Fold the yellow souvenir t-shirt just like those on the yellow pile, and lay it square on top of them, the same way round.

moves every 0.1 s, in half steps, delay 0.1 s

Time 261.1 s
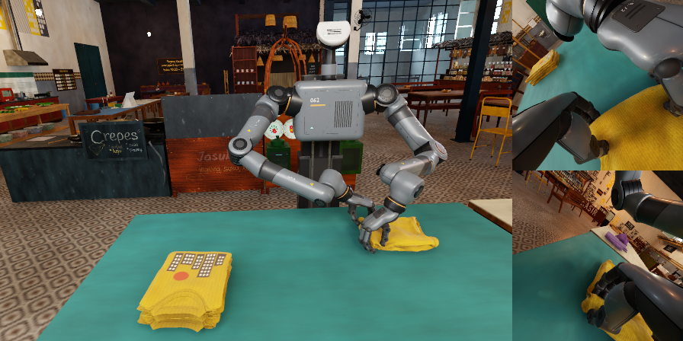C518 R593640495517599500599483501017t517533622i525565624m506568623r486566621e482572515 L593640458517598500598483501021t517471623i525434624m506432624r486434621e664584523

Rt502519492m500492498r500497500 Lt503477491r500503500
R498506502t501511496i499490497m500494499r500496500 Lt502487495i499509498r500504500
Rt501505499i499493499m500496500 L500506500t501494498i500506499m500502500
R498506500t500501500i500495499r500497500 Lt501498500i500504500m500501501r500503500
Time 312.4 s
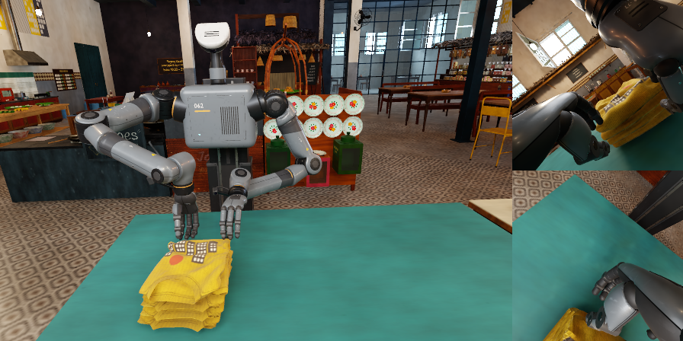C518 R434622453495581442506558581031t517523624i526570624m506571624r485571621e364541489 L474622450496585448507552585031t517477624i526430625m506430625r485429621e551597547

R493486516 L509484515508500500500
R491484517502500500500 L511484515508500500500
R489480517 L513480513506500500500
R489478515502500500500 L513478511506500500500
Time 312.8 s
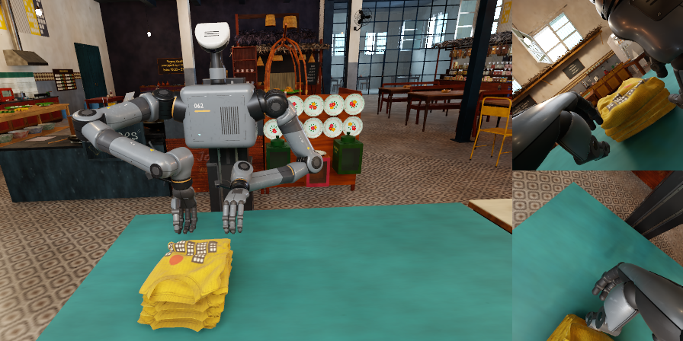C518 R432618457496582443506557582031t517523623i526570624m506571624r485571621e361539491 L476618454496588453507547588031t517477624i526430625m506430625r485429621e553596549

R491480513 L513478509506500500500e512492497
R491482511 L510480507506500500500
R490484507 L510484505
R494488504502500500500 L506490504502500500500
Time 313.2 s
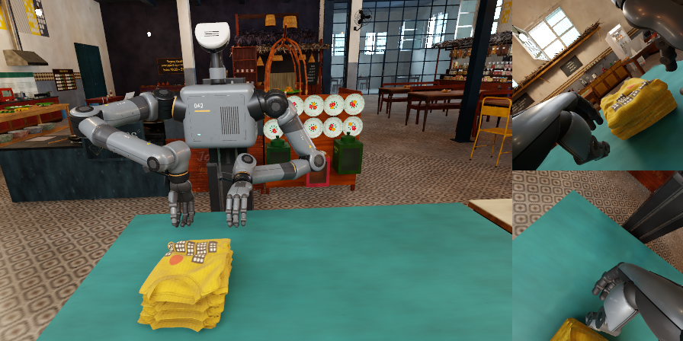C518 R430614460496582444506557582031t517523623i526570624m506571624r485571621e358537493 L478614456496590457507543590031t517477624i526430625m506430625r485429621e555594549

L504494502
L502498500
hold
R500500500
Rm500499500 Lt500501500i500499500m500499500r500499500
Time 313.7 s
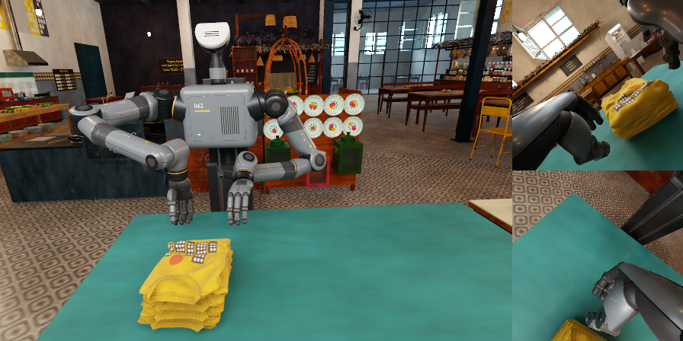C518 R430613460496583444506556583031t517523623i526570624m506571624r485571621e357536494 L479613456496591458507543590031t517477624i526430625m506430625r485429621e556594549

R502498498 L502498494502502498500
R504498496t500501500i500499500r500499500 L503494486504508496500t500502500i500498500m500498500r500498500
R507496492500502498500t500504499 L503490478504514494500t500502500i500498500m500497500r500498500
R509494487t500502500m500499500 L502488472504518494500m500498500
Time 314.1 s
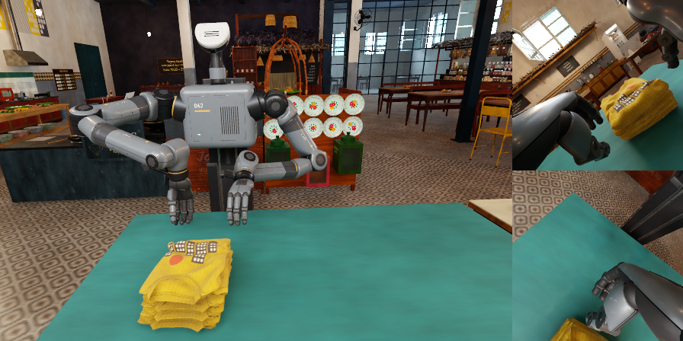C518 R430613460496583444507556583030t517524623i526570624m506570624r485570621e357536494 L480612454497591459512541591033t517478624i526428625m506428625r485428621e557594547

R511494485500502498500t501505499i500498500 L502488466505522492500t500504500i500496500m500496500r500496500
R513494485500504498500t500500501i500499500r500499500 L502486462507524490500t500502500i500498500m500499500r500498500
R515494485500504498500t500503500i500498500m500499500 L500486460507526490500t500506500i500495500m500495500r500495500
R515496485500504498500t501510498i500494499m500497500r500498500 L498488460505526490500t500502500i500499500m500499500r500499500
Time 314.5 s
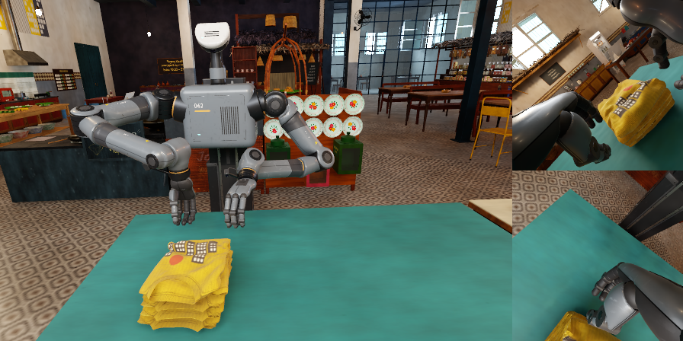C518 R433611456496583444510556582025t517527623i525568624m506569624r485569621e359536492 L480609446497593464530535589040t517481624i526425625m506425625r485424621e561590537

R513496483t500501500i500500501m500501500 L496490462505526490500t500506500i501494500m500494500r500494500
R513496483500502498500t500505499i500497500m500499500r500498500 L494490462507526492500t500501500i500499500m500499500r500499500
R513498483498504498500t499495501i500501500m500498500 L492492460507526492500t500506500i501494500m500494500r499494500
R515498483498504498500t500501500i500498499m500499500r500498500 L490494461507526490500t500502500i500499500m500499500r500499500
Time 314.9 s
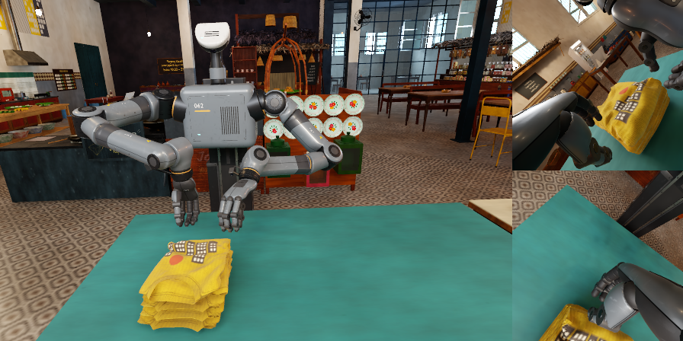C518 R436611453496583444512556582018t517532623i525565625m506568624r486567621e362537490 L479607438497595470549528583048t517486624i526421625m506421625r484420621e565583524

R515498481500502498500t501506499i500495499m500498500 L488496463505526490500t500507500i501493500m500493500r499494500
R515500483500502498500t500499501i500499501m500497501r500498500 L486498465505526492500t500502500i500498500m500498500r500498500
R513500481500502498500t500503499i500499500m500498500 L484500465508526494500t500507500i501493500m500493500r499493500
R515500481500502498500t499497501i500500501 L480500463508526496500t500503500i500498500m500498500r500497500
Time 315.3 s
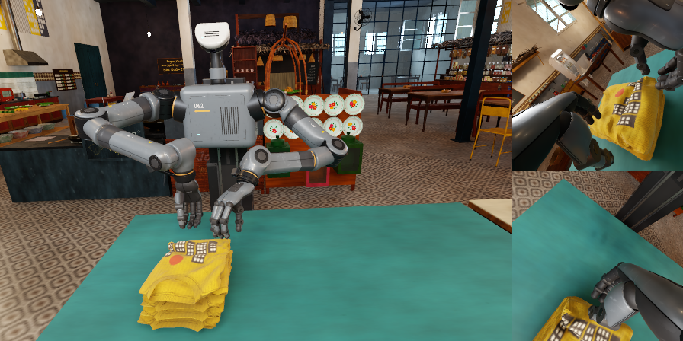C518 R439611449495583444515556582015t517533623i525563625m506565625r486565621e365538488 L476607430499597475566520572058t517491624i527416625m506415625r484416621e566575512

R517502479500502498500t500501500i500499500m500499500r500498500 L476500463508526496500t500507500i501493500m500493500r499493500
R517502479500502498500t501506499i500495499m500497500r500497500 L472502466508526496500t500503500i500497500m500497500r500497500
R517502479502502498500t500500501i500498500 L470502466508526496500t500507500i501493500m500493500r499494500
R517504479t500506499i500495499m500498499r500497500 L468502466508526496500t500504500i500497500m500496500
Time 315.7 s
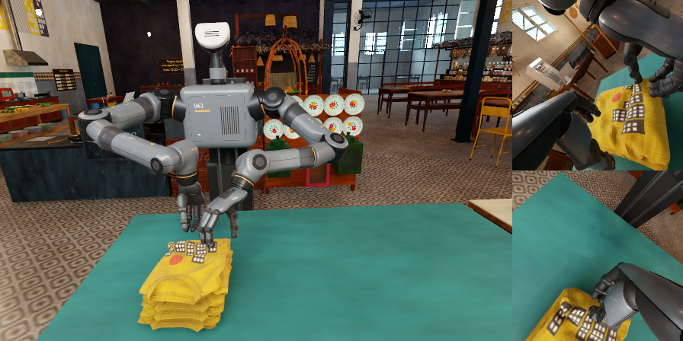C518 R442611444496583445517555582009t517536623i525560624m506563625r486563621e369539485 L471607422498598482580513558070t516497624i528410625m506410625r483409621e563568500

R517506479500502498500t499498501i500500501m500498500r500499500 L466504466508526496500t500506500i501494500m500494500r499494500
R515506481t500503499i500498500r500497500 L464504468508526496500
R513506481500502498500t501511496i500494498m500496499 L464504470508526494500t501506500i501495500m500494500r500495500
R513506483t500500501i500499500m500497500r500497500 L466506472508528494500i500497500
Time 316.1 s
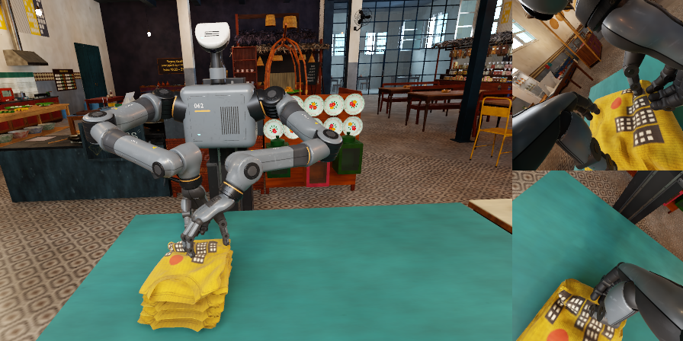C518 R446612439496584445519555582006t517537623i525558624m506561624r486560621e373540483 L463608414499599488591506542084t516504624i528403625m506403625r483403621e555562489

R509508485500502498500t500501500i500499500m500499500 L468506472508528496500t500504499i500496500m500495500r500496500
R507510488t500494502i500502501m500500501 L468508472506526498500t500503499i500497499r500496500
R507516488502500500500t500501500i500499500 L468514474506526498500m500497500
R505520490t501506498i500496499m500498499 L470518476506526498500i500498500r500497500
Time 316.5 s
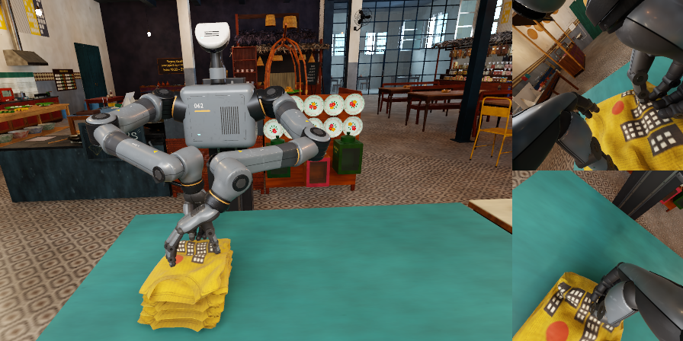C518 R448614436496584446520554582003t517538623i524557624m506559624r486558621e376542482 L456610408500600494598502522094t517509623i529398625m506398625r482398621e543559480

R504524492502500500500t500499500i500499500m500499500 L473520478506524498500t500501500
R504522494t500497501i500501500m500499500 L475520482506522498500r500499500
R504516496i500502501 L481516487504516500500t500501500m500499500
R502512498m500499500 L488510493502510500500
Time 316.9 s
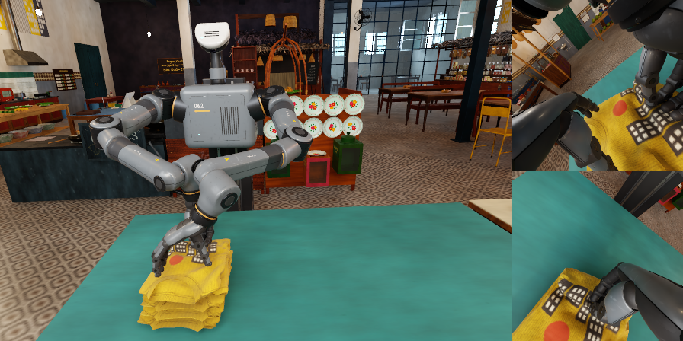C518 R449619434496585447520553583002t517538623i524556624m506557624r486558620e379545481 L450614404500600499600500504096t517510623i529396624m506396625r482396621e527557474

R500506500 L496504496
hold
hold
hold
hold
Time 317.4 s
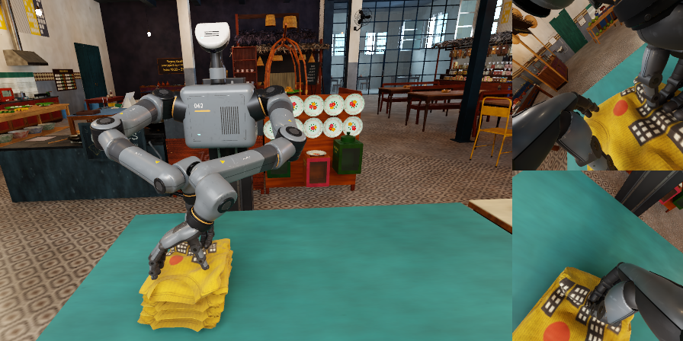C518 R449620434496585447520553582003t517537623i524557625m506557624r486558620e380545481 L449615403500600500600500501096t517511623i529397624m506396625r482396621e522556473

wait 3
R500502500
hold
R500504500
hold
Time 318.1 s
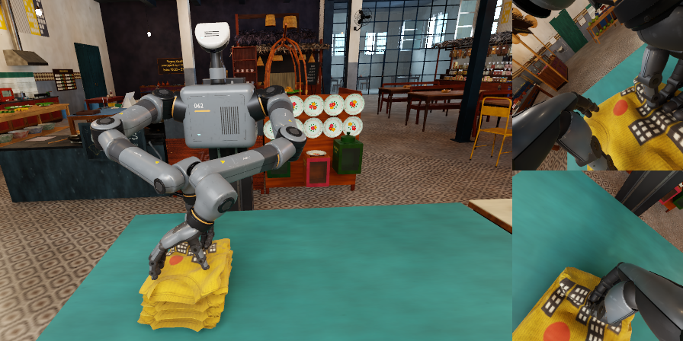C518 R449621434496585447520553582003t517537623i524557625m506557624r486558620e380545481 L449615403500600500600500502096t517511623i529397624m506396625r482396621e522556473

R502502500
R502502500
R500502500
Rr500499501
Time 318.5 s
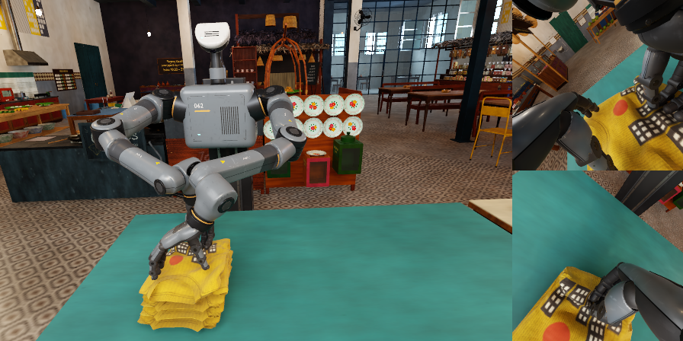C518 R449621434496585447520553582003t517537623i524557625m506557624r486558620e380546481 L449615403500600500600500502096t517511623i529397624m506396625r482396621e522556473

hold
hold
R500502500
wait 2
Rr500501499 L498502500
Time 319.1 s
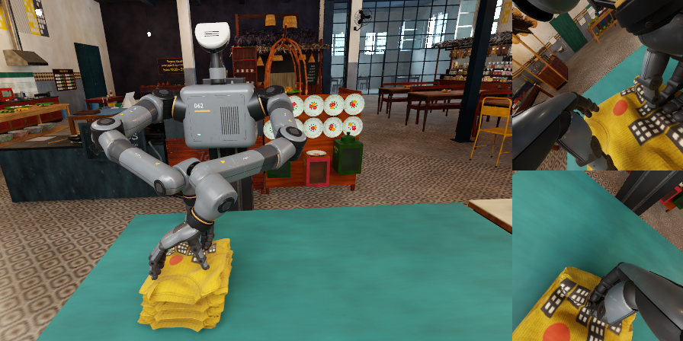C518 R449622434496585447520553582003t517537623i524556625m506557624r487557621e380546481 L449615403500600500600500502096t517511623i529397624m506396625r482396621e522556473

R500502500i500501499 L498506502
L498510502
L498512502500502500500
L498514502
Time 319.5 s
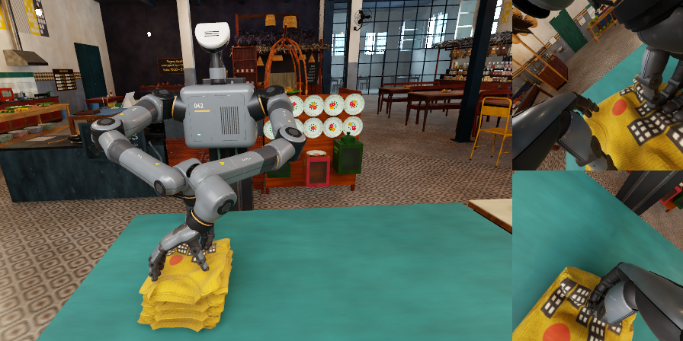C518 R449622434496585447520553582003t517537623i524557624m506557624r487557620e380546481 L449617404500600500600500501096t517511623i529397624m506396625r482396621e522557473

R500502500i500501501 L498514502
Rr500500501 L500512502
L500512500
R500502502 L500512496
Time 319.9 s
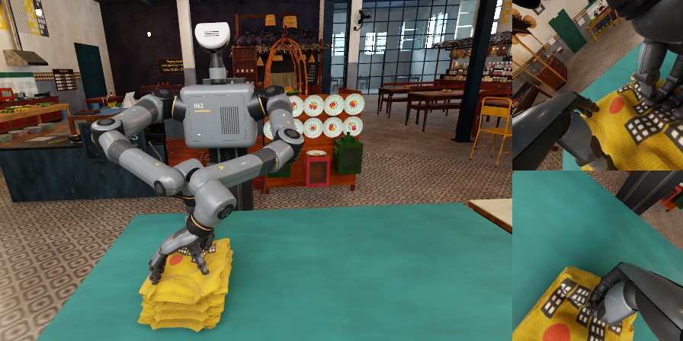C518 R449622434496585447520553582003t517537623i524557624m506557624r487557621e380546481 L449620404500600500600500501096t517511623i529397624m506396625r482396621e521558474

Ri500501501 L502510494
R500502500 L501506490
L501504488
L501504486
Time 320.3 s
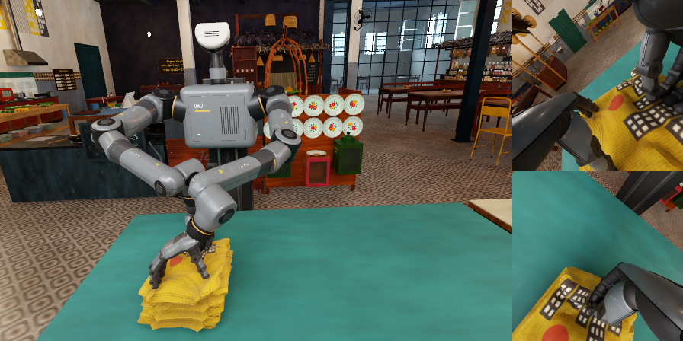C518 R449622434496584447520553582003t517537623i524556625m506556624r487557621e380546481 L449622402500600500600500501096t517511623i529396624m506396625r482396621e518558474

R500502500 L503502484
L503502486500500500500i500499500
L503502490
Rr500501500 L504502492m500500499
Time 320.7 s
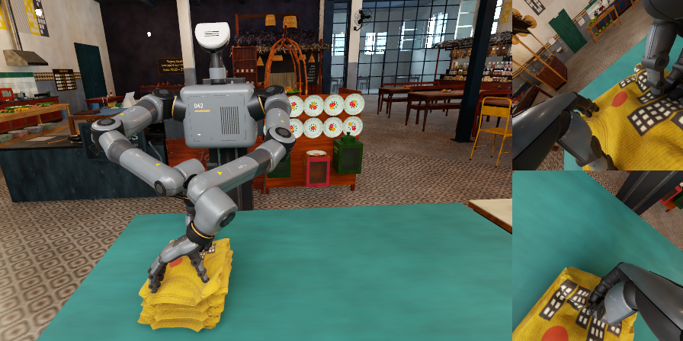C518 R449622434496584447520553582003t517537623i524556625m506556624r487557621e380546481 L449622400500600500600500500096t517510623i529396624m506395625r482396621e514556473

R500502500i500502500 L502500492
L500500496i500501500
R500502498
hold
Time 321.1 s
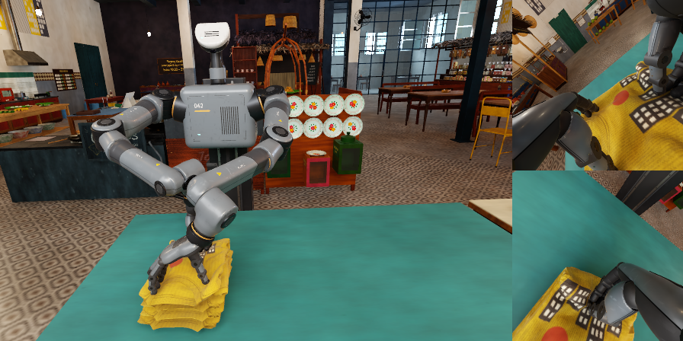C518 R449622434496585447520553582003t517537623i524556624m506556624r487557621e380546481 L450622398500600500600500500096t517510623i529397625m506395624r482396621e512555473

R500502500i500503501 Lm500500501
Li500496499
hold
Li501495498
hold
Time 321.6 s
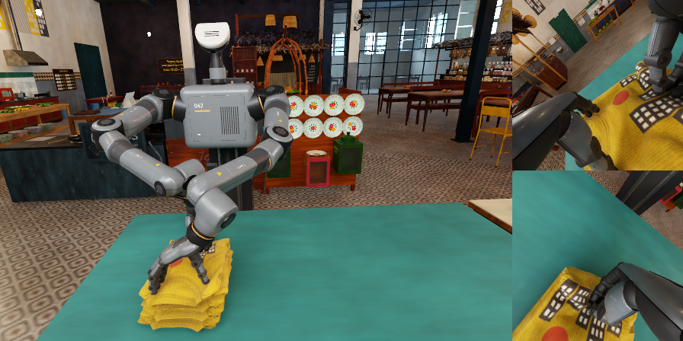C518 R449622434496585447520553582003t517537623i524557624m506556624r487557621e380546481 L450622398500600500600500501096t517510623i529397625m506395625r482396621e512556473

hold
hold
Li500495499
hold
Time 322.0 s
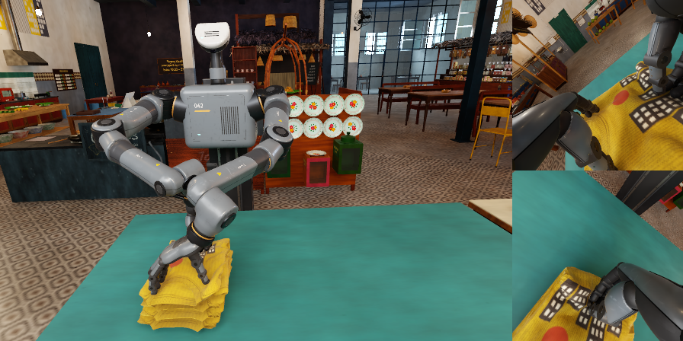C518 R449622434496585447520553582003t517537623i524557624m506556624r487557621e380546481 L450622398500600500600500501096t517510623i529398625m506395625r482396621e512556473

R500500500
R500496500
R500492498 Lm500501500
R500488500
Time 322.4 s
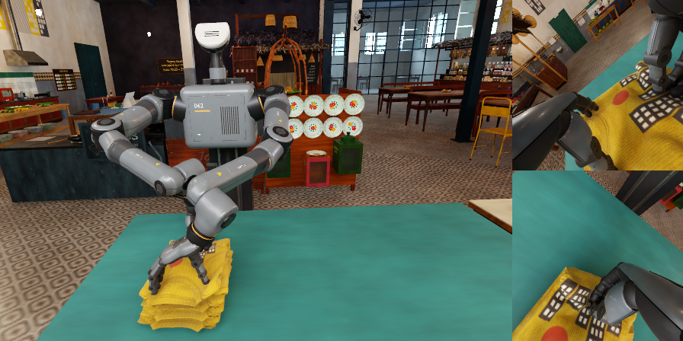C518 R449622434496585447520553582003t517537623i524558625m506556624r487557621e380546481 L450622398500600500600500501096t517510623i529394623m506395625r482396621e512556473

R502486500 L502500498i500500501
R502486500i500499500 Lt500501500i500501501
R500486500
R500486500502502500500 Li500502501
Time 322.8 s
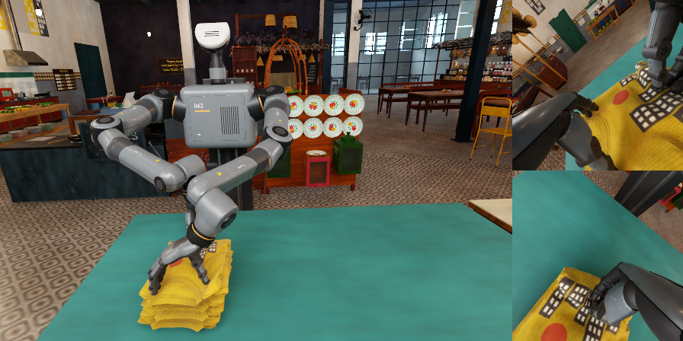C518 R449619434496585447520553582004t517537623i525558625m506556624r486558621e380545481 L450622398500600500600500500096t517511623i529394624m506396625r482396621e511555473

R500486502r500499500 L502502498m500501499
R500488504500500500500 L502502494
R500490506 L501502488i500501500
R500490506 L503498482
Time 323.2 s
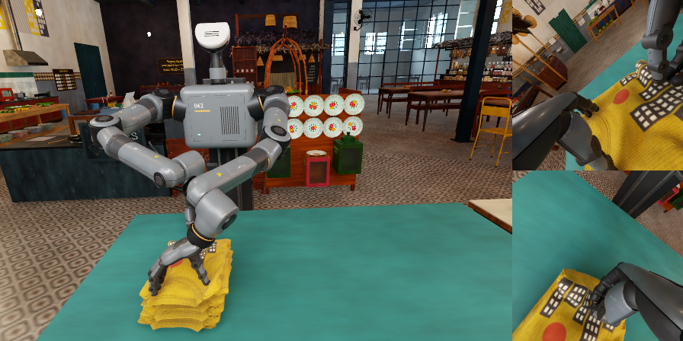C518 R449616435496585447521553583003t517537623i524558625m506556624r487557621e379544481 L450622397500600500600500501096t517511622i529396624m506396624r482396621e510555473

R500492506 L503498480m500499500
R500494506 L502502492m500499501e440474504
R500496504 L498504502i500496499e474492504
Lt500499500i501495498
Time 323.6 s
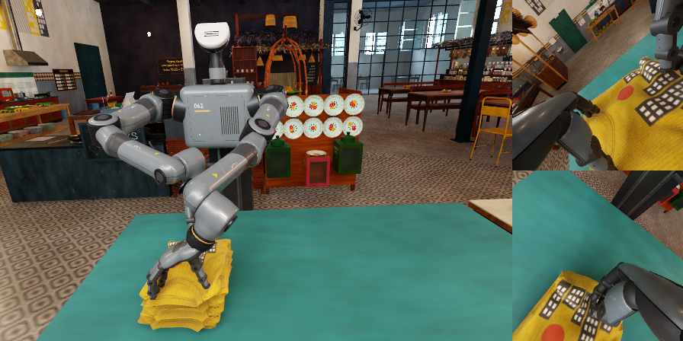C518 R449615436496585447521552583003t517537623i524558625m506556624r487557621e378543481 L450622395500600500600500500096t517511622i528400625m506396624r482396621e498549473

R502498502 Li501494498
hold
hold
Li500497499
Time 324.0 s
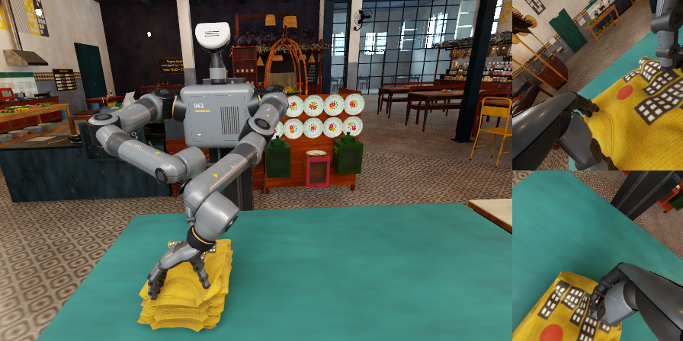C518 R450614436496585447520552583003t517537623i524558625m506556624r487557621e378543481 L451622395500600500600500501096t517510622i529396624m506395625r482396621e497549473

hold
R498500498
R494500496
R490500493
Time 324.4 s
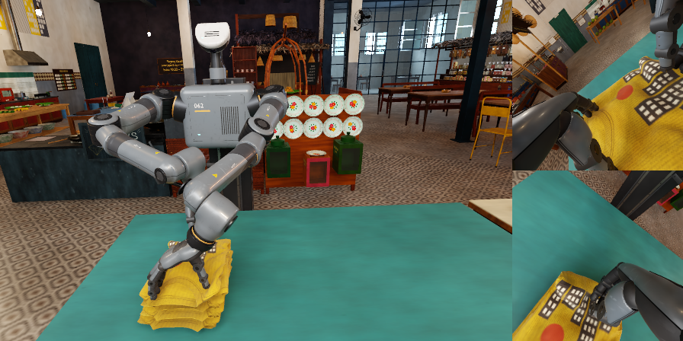C518 R449614436496585447520553583003t517537623i524558625m506556624r487557621e378543481 L451622395500600500600500501096t517510622i529394623m506395625r482396621e497549473

R483500487500498500500 Li500501500
R479500485
R477500483500498502500 Li500501500
R477500483
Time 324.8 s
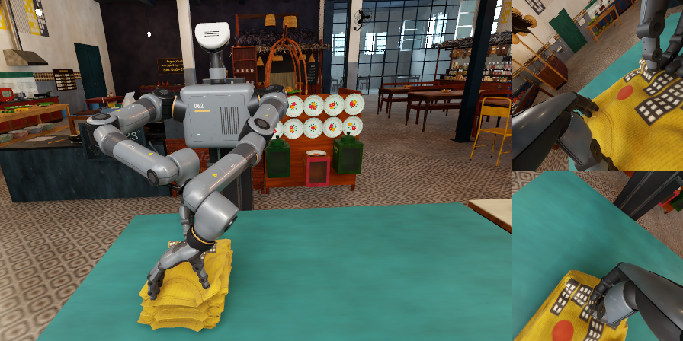C518 R445614433496585447520552583003t517537623i524558625m506556624r487557621e376542482 L450622395500600500600500501096t517510622i529395623m506396625r482396621e497549473

R477500483500498502500 Li500501501
R479500485500498502500 Li500502501
R479500487500498502500
R479504489500498502500
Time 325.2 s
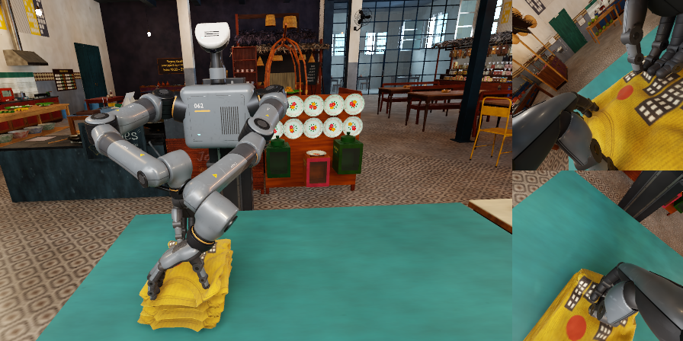C518 R440614430496585447518552583003t517537623i524558625m506556624r487557621e375542482 L450622395500600500600500501096t517510622i529395624m506396625r482396621e497549473

R481512487500496502500
R483520489500496502500
R486524493500496502500
R488524499 Li500502500
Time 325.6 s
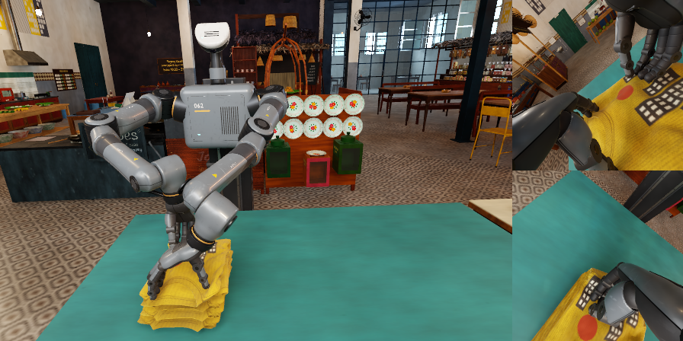C518 R436617427496585448515552584003t517537623i524558625m506556624r487557621e375543483 L450622395500600500600500501096t517510622i529396624m506396625r482396621e497549473

R495520510
R497516520
R500508526
R502502528i500500499
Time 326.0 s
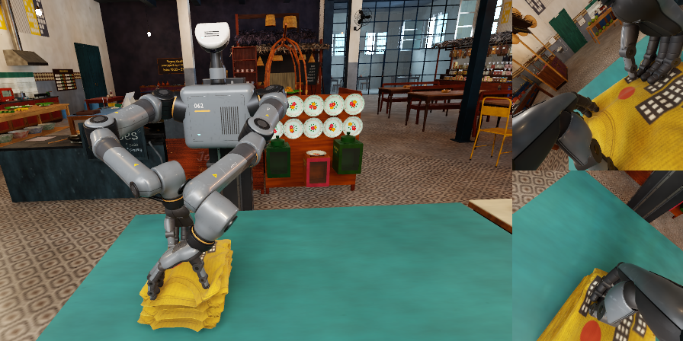C518 R435621430496585447514553584002t517537623i524557625m506556624r487557621e373544484 L450622395500600500600500501096t517510622i529397624m506396625r482396621e497549473

R502502526m500502501
R501502522i500501500 Li500502500
R501502516 Li500503501
R501502510i500501501m500503501r500501500 Li500505501
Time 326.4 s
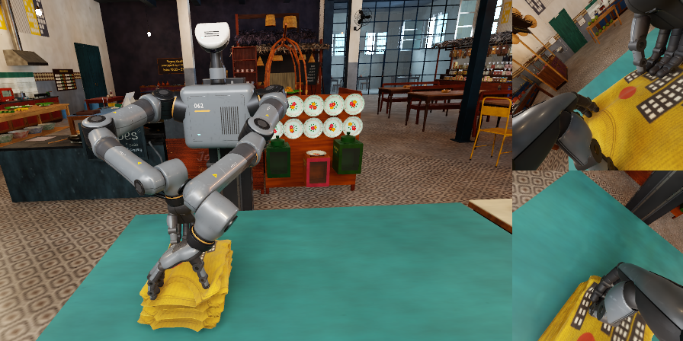C518 R435622435496585447514553584002t517537623i524556624m506555624r487556621e371544485 L450622395500600500600500501096t517510622i529398624m506396625r482396621e497549473

Li499506502
Ri500502501 Li499507502
Li499507502
Rr500501500
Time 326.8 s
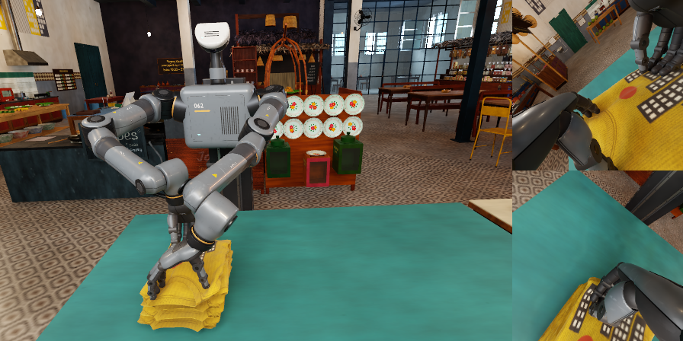C518 R435622436496585447514553584002t517537623i524556624m506556624r487557621e370544485 L450622395500600500600500501095t517510622i528402626m506396625r482396621e497549473

Rm500503502 Li500505501
L502502500
Ri500502501
Rm500503501
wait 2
Rr500501501 Li500502500
Ri500503500
Rm500504501
hold
Li500503501
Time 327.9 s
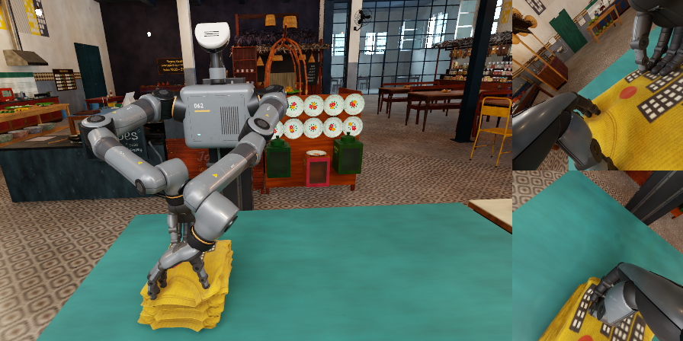C518 R435622436496585447514553584003t517537623i524557624m506557625r487557621e370544485 L450622395500600500600500501093t517510622i528405626m506396625r482396621e497549473

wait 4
Rr500500499
Rm500503501 Li500502500
hold
Ri500501501 Li500501500
hold
Rr500500501
hold
hold
Rm500502501
Lt500501500
Li500502501
Ri500502501
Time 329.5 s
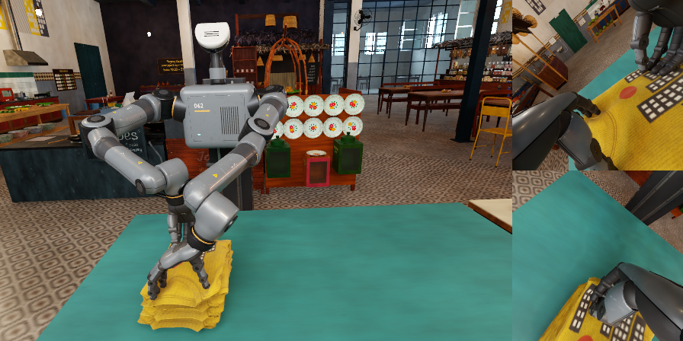C518 R435622436496585447514553584003t517537623i524556625m506557625r487557621e370544485 L450622395500600500600500501094t517511622i528404626m506396625r482396621e497549473

hold
Lt499500499i500502500
Rr500501500 Li500500499
Ri500503500m500503501 Li500499499
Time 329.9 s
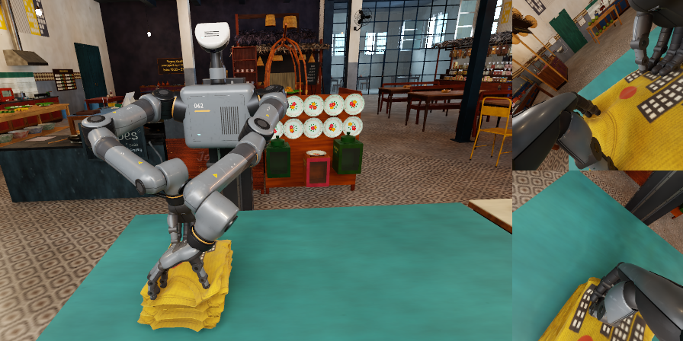C518 R435622436496585447514553584003t517537623i524556625m506557625r487557621e370544485 L450622395500600500600500501093t517511622i528405626m506396625r482396621e497549473

Lt500500501
hold
L500504502i500501501
R502504496 Li500502501
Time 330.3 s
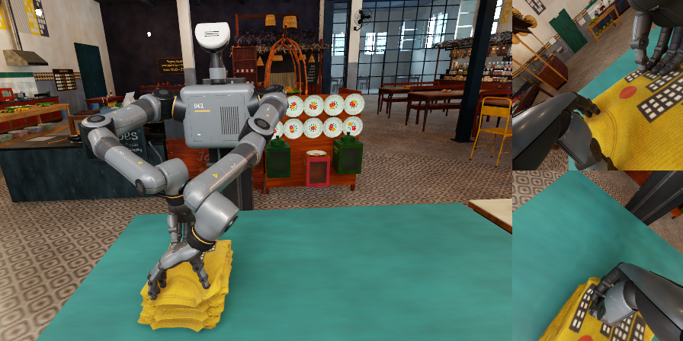C518 R435622436496585447514553584003t517537623i524557625m506557625r487557621e370544485 L451622395500600500600500501094t517511622i528403626m506395625r482396621e497549473

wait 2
Li500501500
hold
Li500500499
hold
L502504500496500498500
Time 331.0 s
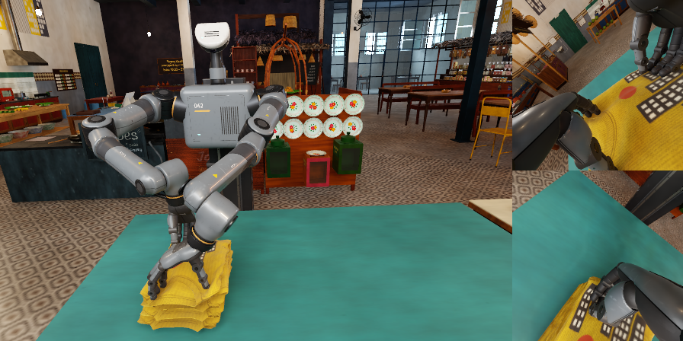C518 R435622436496585448514552584003t517537623i524557625m506557625r487557621e371544485 L450622395500600500600500501094t517510623i528404626m506395625r482396621e497549473

R502502498 L500504502490500499500i500501501
R500502496i500501500 L498502502i500503501
R502502492 Li500503501
Rm500502500 Li500502501
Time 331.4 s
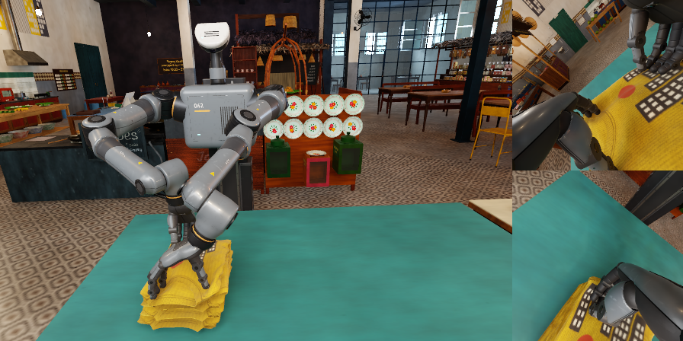C518 R435622435496585448514552584004t517537623i524557625m506557625r487557621e371544485 L450622395500600495600500501094t517510623i528405626m506395625r482396621e486542475

Ri500501501 Li500502501
hold
Rm500501501 L500504498i500503500
Li500501500
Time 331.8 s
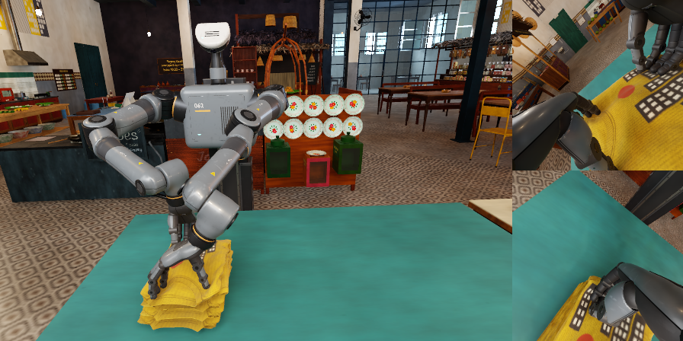C518 R436622435496585448514552584004t517537623i524557625m506558624r486557621e371544485 L450622395499600495600501501093t517510623i528405627m506395625r482396621e487542475

hold
hold
Rm500500501 Li500501500 B505500501
Li500501500 B513500502
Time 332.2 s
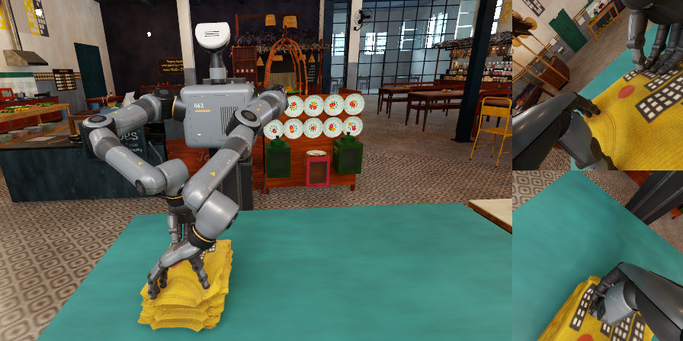C518 R436622435496585448514552584004t517537623i524557625m506557625r486557621e371544485 L450622395500600495600501501094t517510623i528404626m506395625r482396621e487543475

Li500500499 B516500503
Ri500500499
Rm500500499
Li500504502
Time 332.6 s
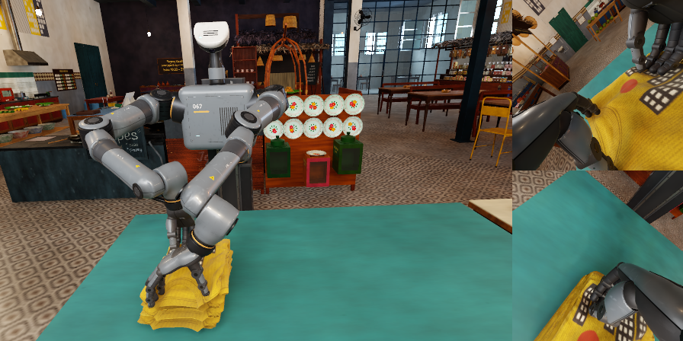C518 R436622429496585448513552584003t517537623i524557625m506557625r486558621e371544480 L451623389500600496600500501094t517510623i528403625m506395625r482396621e487543470

Li499506502
Li500504501
Ri500500501m500502501
Li500501500
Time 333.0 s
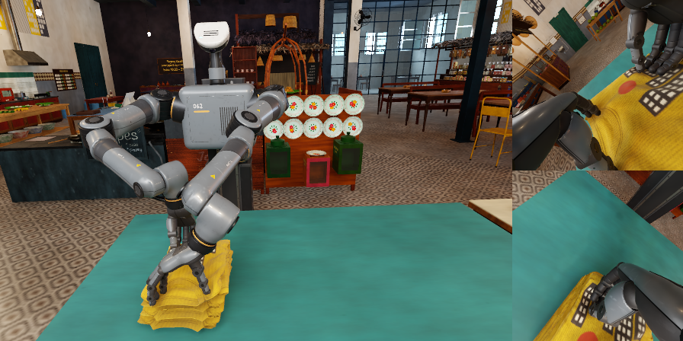C518 R436622430496585447513553584003t517537623i524557624m506556624r486558621e372544480 L451623390500600495600500501093t517510623i528406627m506395625r482396621e487543470

Li500499500
hold
hold
Ri500501500
